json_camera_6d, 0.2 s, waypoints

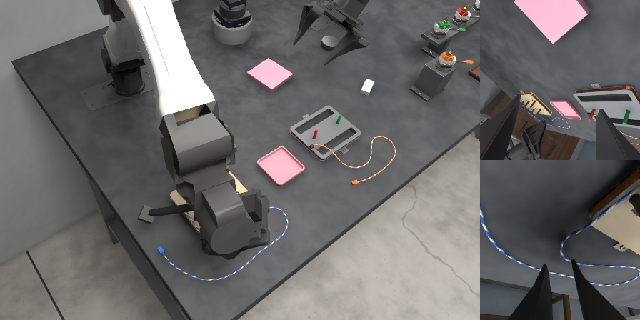R -19 144 679, 41 58 71, 3 -78 62, 24. L 149 -228 862, -53 79 30, 85 48 21, 75. Camera 651, 7 -60 -80
{"right": {"position": [-0.019, 0.144, 0.679], "rotation": [-0.913, 0.229, 0.337, 0.032, -0.785, 0.619], "gripper": 0.024}, "left": {"position": [0.149, -0.228, 0.862], "rotation": [-0.024, -0.369, 0.929, 0.850, 0.482, 0.213], "gripper": 0.075}}

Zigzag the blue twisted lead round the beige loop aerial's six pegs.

{"right": {"position": [-0.020, 0.147, 0.686], "rotation": [-0.915, 0.220, 0.338, 0.038, -0.787, 0.615], "gripper": 0.024}, "left": {"position": [0.149, -0.228, 0.862], "rotation": [-0.024, -0.369, 0.929, 0.850, 0.482, 0.213], "gripper": 0.075}}
